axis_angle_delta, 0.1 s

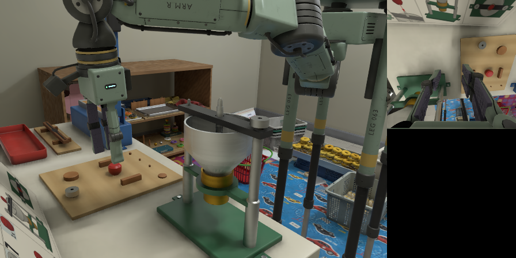R 852 -56 950, -8 -4 -100, -12 -99 5, 46. Camera 1096 428 1158, -64 -70 -31, -74 67 1

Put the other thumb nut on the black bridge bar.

position: 1.6 -5.5 -4.1; rotation: 0.13 -0.08 0.99 12.1
